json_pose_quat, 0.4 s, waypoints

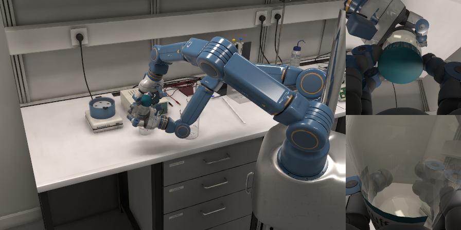R 708 -30 183, 88 34 34, 27 -93 24, 27, tips 0 -26 114, 15 23 116, -16 24 116. L 647 -27 259, 38 -9 -92, 44 89 10, 44, tips 0 33 115, 17 -34 117, -17 -34 117. Camera 85 1191 882, 30 -83 -46, -94 -35 1
{"right": {"position": [0.708, -0.030, 0.183], "rotation": [0.048, -0.547, -0.178, -0.816], "gripper": 0.027, "thumb": [0.000, -0.026, 0.114], "index": [0.015, 0.023, 0.116], "middle": [-0.016, 0.024, 0.116]}, "left": {"position": [0.647, -0.027, 0.259], "rotation": [0.200, 0.231, 0.952, 0.002], "gripper": 0.044, "thumb": [0.000, 0.033, 0.115], "index": [0.017, -0.034, 0.117], "middle": [-0.017, -0.034, 0.117]}}

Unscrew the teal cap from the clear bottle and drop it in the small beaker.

{"right": {"rotation": [0.047, -0.548, -0.178, -0.816], "gripper": 0.012, "thumb": [0.000, -0.010, 0.107], "index": [0.015, 0.013, 0.112], "middle": [-0.015, 0.012, 0.111]}, "left": {"position": [0.645, -0.028, 0.259], "rotation": [0.185, -0.176, 0.964, -0.078], "gripper": 0.029, "thumb": [0.000, 0.016, 0.109], "index": [0.010, -0.018, 0.111], "middle": [-0.012, -0.020, 0.113]}}
